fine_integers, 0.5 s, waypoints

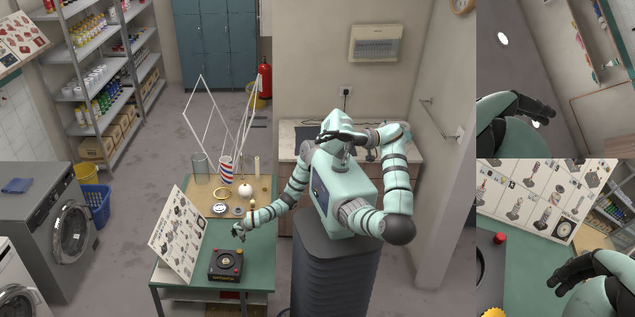R 399 -136 993, 0 1 -100, 53 -85 -1, 43, tips 13 12 104, 20 67 105, 5 67 106. L 155 260 1711, 81 54 -21, -58 69 -44, 81, tips 13 10 103, 18 -89 104, 3 -90 105. Base. Camera 545 1124 2340, -11 -81 -57, -98 17 -6
39944,-13612,99260,-30116,-8680,-37,4262,1282,1175,10420,2000,6696,10538,469,6699,10571,15461,25987,171069,-9050,15388,850,8060,1280,1040,10329,1782,-8909,10424,342,-8956,10524,0,0,0

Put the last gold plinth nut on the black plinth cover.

34894,-31361,105846,-26903,-16191,-46,4236,1220,1189,10421,1951,6671,10534,472,6683,10569,15393,25652,171117,-9028,15373,871,8060,1271,1030,10332,1784,-8903,10426,341,-8952,10525,-4,0,-2
